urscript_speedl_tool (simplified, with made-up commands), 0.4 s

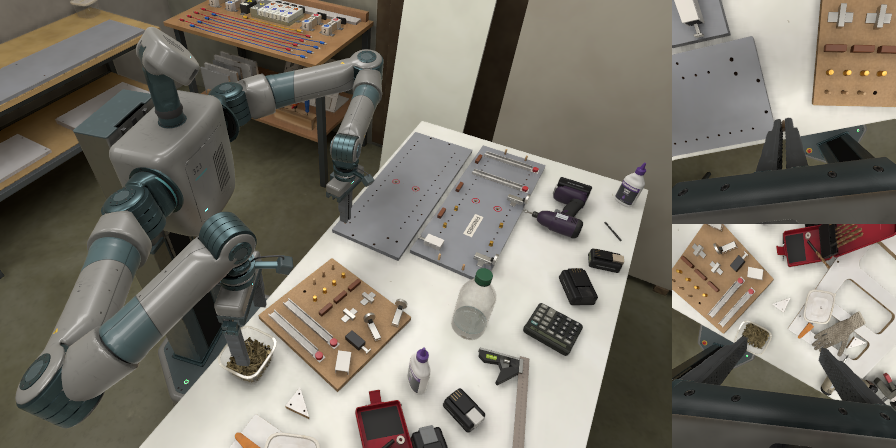R -180 806 508, 0 100 0, -13 0 -99, 122. L 10 1030 1047, -1 100 0, -57 0 -82, 6. Base. Camera 1971, -1 71 70, 100 2 0

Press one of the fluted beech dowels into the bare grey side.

right: speedl(in_tool([0.000, -0.001, 0.000, 0.00, 0.00, 0.00]), a=5)
right: rq_move(12)
left: speedl(in_tool([-0.002, -0.077, 0.153, 0.00, 0.01, -0.09]), a=5)
left: rq_move(254)
set_base([0.000, 0.000, 0.000])
